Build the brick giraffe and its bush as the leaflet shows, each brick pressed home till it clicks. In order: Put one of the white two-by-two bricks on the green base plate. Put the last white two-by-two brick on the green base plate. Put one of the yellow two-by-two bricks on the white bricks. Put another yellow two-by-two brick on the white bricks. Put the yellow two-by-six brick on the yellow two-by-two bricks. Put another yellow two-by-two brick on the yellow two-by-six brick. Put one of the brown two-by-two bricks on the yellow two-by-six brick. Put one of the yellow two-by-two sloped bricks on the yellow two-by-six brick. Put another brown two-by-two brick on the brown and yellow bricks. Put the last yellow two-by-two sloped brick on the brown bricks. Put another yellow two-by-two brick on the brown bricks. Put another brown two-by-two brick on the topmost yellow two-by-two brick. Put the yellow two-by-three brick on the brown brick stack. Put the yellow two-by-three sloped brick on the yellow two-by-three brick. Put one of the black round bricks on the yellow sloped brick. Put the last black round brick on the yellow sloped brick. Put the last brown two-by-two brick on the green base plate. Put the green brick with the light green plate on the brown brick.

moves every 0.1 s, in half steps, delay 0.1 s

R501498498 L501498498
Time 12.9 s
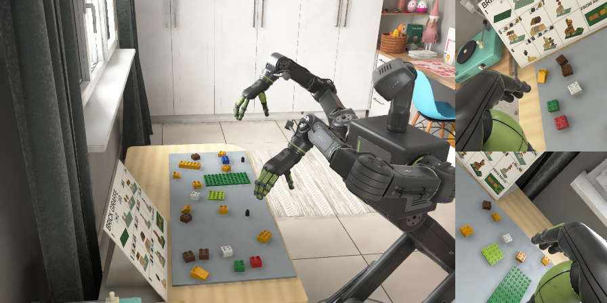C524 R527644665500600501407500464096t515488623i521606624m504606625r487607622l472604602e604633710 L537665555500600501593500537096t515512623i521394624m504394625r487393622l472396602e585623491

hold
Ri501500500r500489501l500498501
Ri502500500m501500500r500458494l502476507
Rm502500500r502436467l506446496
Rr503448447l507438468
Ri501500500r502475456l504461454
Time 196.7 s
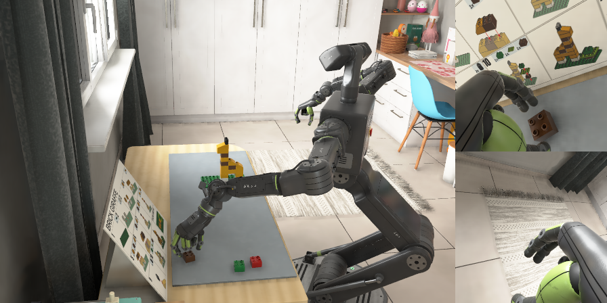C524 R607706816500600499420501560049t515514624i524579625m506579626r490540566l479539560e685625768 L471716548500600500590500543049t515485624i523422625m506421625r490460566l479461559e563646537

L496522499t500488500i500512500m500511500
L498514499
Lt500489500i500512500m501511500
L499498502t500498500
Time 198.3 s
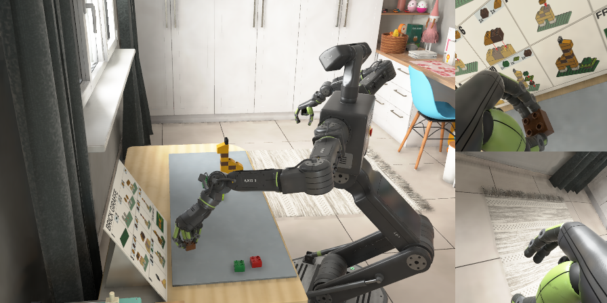C524 R607706816500600499420501560049t515514624i524579625m506579626r490540566l479539560e685625768 L471709551500600500591500541026t515474624i524433626m505433625r491460559l479460553e564645537

L500474571500528500500t502477493
L503478582500536500500t502478493i498513496m500510496r499499499l500499499
L502482586500538500500t502479494m500510497
L501486588501538498500t502478493r499499499
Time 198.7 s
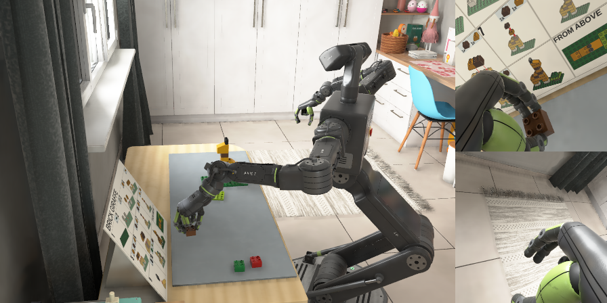C524 R607706816500600499420501560049t515514624i524579625m506579626r490540566l479539560e685625768 L471704567500600500598500521026t515474624i524433626m506433625r490459557l478459551e562646537

L501486588502538499500t502474492i498514496m500512496r500499499
L502490586502538501500t503473491i498515495r500498499
L502492586502538501500m499513495
L503494588502538499500
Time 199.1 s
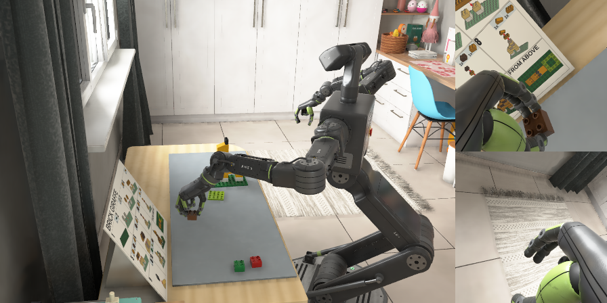C524 R607706816500600499420501560049t515514624i524579625m506579626r490540566l479539560e685625768 L471701586500600500600500492026t515474624i524434626m507433625r490458556l478458551e557647540

L504494587501538498500
L504496587500538500500e463502518
Re498494501 L503498588502538501500e460496524
L502498586502538499500
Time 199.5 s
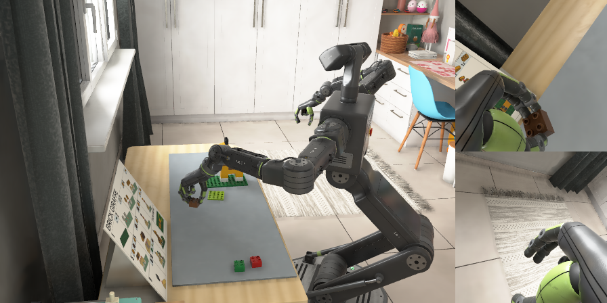C524 R607705816500600499420501560049t515514624i524579625m506579626r490540566l479539560e685624768 L473700605500600500593500464026t515474624i524434625m506433625r490457556l478458551e548647544

L502498586500538500500
L506502587500536500500
L504504587502536501500
L504506585502538499500
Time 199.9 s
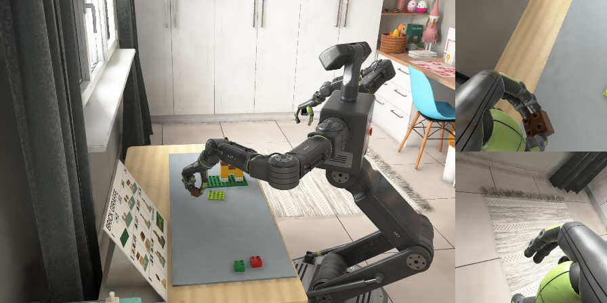C524 R606706816500600499420501560049t515514624i524579625m506579626r490540566l479539560e685624768 L473700624500600500579500439026t515474624i524434625m506433625r490457556l478458551e538648551

L506506585501538498500
L506508585500538500500
L506510585502538501500
L508512586502538499500
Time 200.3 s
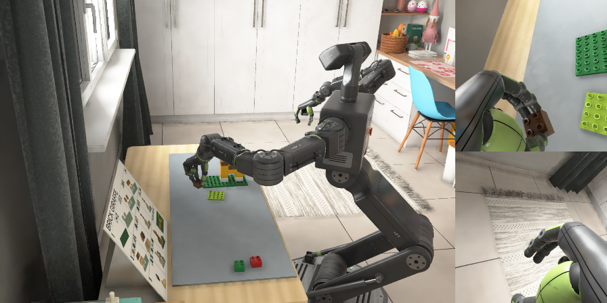C524 R606706816500600499420501560049t515514624i524579625m506579626r490540566l479539560e685624768 L474702643501600500558499419026t515474624i524434625m506433625r490457556l478458551e528651562

L508512586502538499500e457508562
L509516584500536500500e460506563
L511518583500536500500
L515524582502534501500
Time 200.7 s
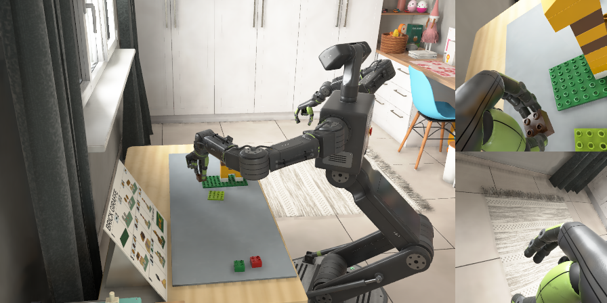C524 R606706816500600499420501560049t515514624i524579625m506579626r490540566l479539560e685624768 L476705662502600500533499406026t515474624i524434625m506433625r490457556l478458551e519653577

L518528580502530501500
L521532569500520500500
L524532547500508500500
L520524525502502501500
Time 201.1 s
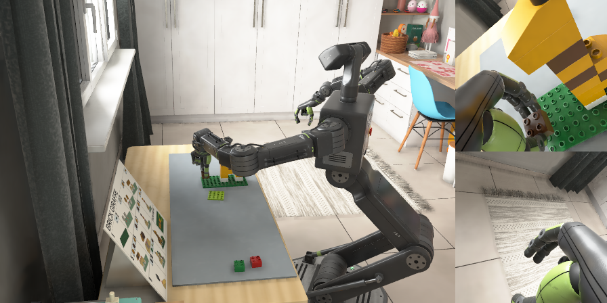C524 R606706816500600499420501560049t515514624i524579625m506579626r490540566l479539560e685624768 L480712679502600500515499401026t515474624i524434625m506433625r490457556l478458551e515658589

hold
hold
hold
hold
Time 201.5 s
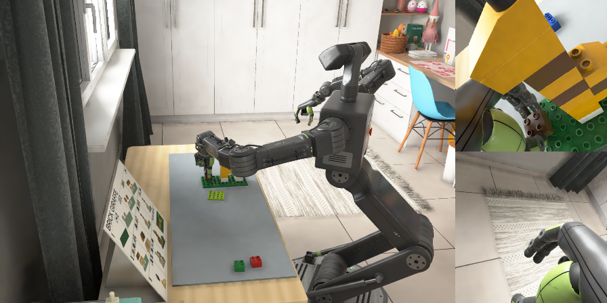C524 R606706816500600499420501560049t515514624i524579625m506579626r490540566l479539560e685624768 L482714680502600500514500401026t515474624i524434625m506433625r490457556l478458551e515659589

L504506495499496504500
L507512492500496506500e503496488
L506512493501498504500e503496490
L503506497
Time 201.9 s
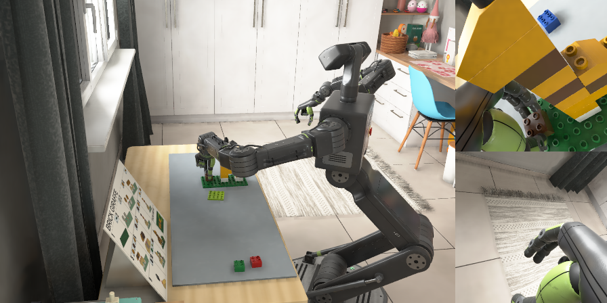C524 R606706816500600499420501560049t515514624i524579625m506579626r490540566l479539560e685624768 L483716680499600500516500401026t515474624i524434625m506433625r490457556l478458551e515658588

L499504496
hold
L501500496
L504500499
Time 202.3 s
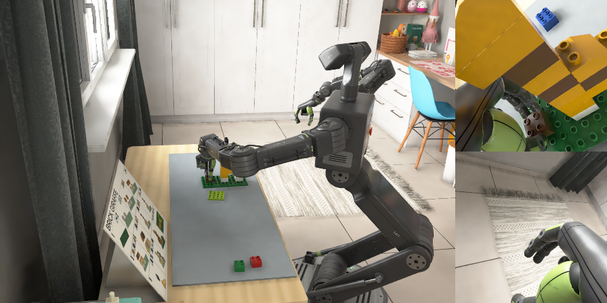C524 R606706816500600499420501560049t515514624i524579625m506579626r490540566l479539560e685624768 L483717680499600500516500401026t516474624i524434625m506433625r490457556l478458551e515658587

L501500502
L497500503
L496500499
L495502494
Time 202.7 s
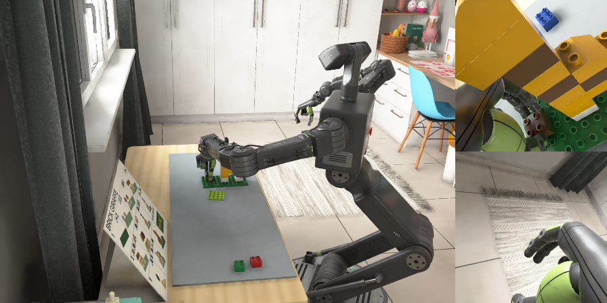C524 R606706816500600499420501560049t515514624i524579625m506579626r490540566l479539560e685624768 L483717680499600500516500401026t515474624i524434625m505433625r490457556l478458551e515658588

L500502494
L501504496
L502514499
L501522498
